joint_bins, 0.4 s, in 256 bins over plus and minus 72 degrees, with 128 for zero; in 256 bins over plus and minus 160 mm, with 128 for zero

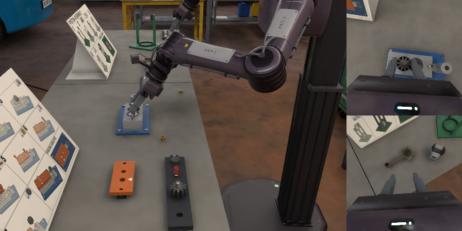R joints 76 86 -80 127 -70 -32 -34, 463 -369 200, 51 -19 -84, -34 -94 0, 45. L joints 30 47 -44 103 -49 -56 -74, 565 229 77, 57 8 -82, 14 -99 1, 36. Torso joints 787. Base. Camera 369 1248 576, 5 -89 -46, -100 -6 0

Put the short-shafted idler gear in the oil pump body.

128 128 128 128 128 128 128 104 128 128 131 129 123 127 131 84 128 128 128 128
